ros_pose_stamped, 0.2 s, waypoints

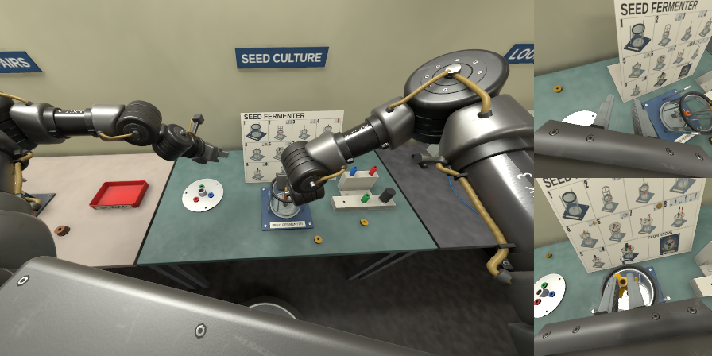R 541 19 211, 72 19 -67, 26 -97 0, 15. L 577 280 245, 67 -23 -71, -33 -94 -1, 31. Base. Camera 126 15 686, 63 13 -76, 20 -98 0
right_pose: {position: {x: 0.5413, y: 0.0189, z: 0.2112}, orientation: {x: -0.906, y: -0.118, z: -0.404, w: 0.053}}
right_gripper: {position: 0.0151}
left_pose: {position: {x: 0.5768, y: 0.2799, z: 0.2452}, orientation: {x: 0.910, y: -0.157, z: 0.378, w: 0.062}}
left_gripper: {position: 0.0314}
base: {forward: 0.0000, left: 0.0000, turn_left: 0.000}

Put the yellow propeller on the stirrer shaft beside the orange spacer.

right_pose: {position: {x: 0.5416, y: 0.0203, z: 0.2030}, orientation: {x: -0.904, y: -0.116, z: -0.409, w: 0.048}}
right_gripper: {position: 0.0001}
